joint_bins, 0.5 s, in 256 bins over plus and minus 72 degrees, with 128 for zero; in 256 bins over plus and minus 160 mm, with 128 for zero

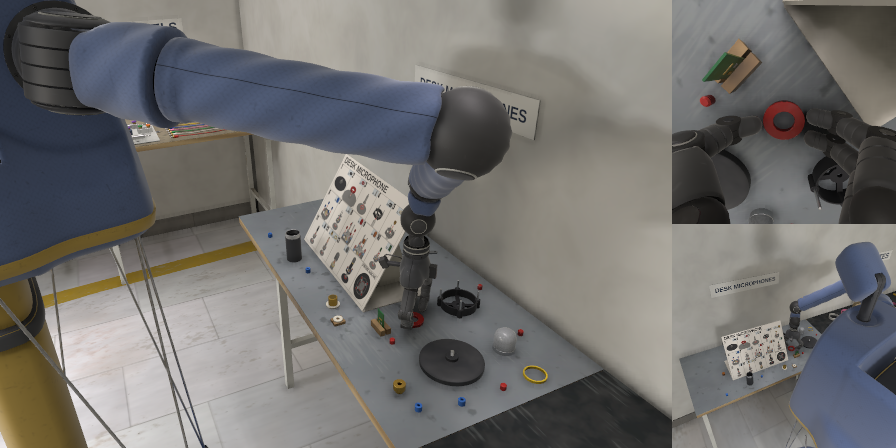R joints 81 49 -114 102 -59 -12 106, 672 -339 15, 0 1 -100, 83 56 1, 53, tips 0 -39 162, 15 36 164, -15 37 164. Torso joints 866. Base. Camera -54 -1106 797, 49 74 -45, 82 -57 -3

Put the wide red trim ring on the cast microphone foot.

127 127 127 127 130 128 127 89 128 128 128 128 128 128 128 128 128 128 128 128 128
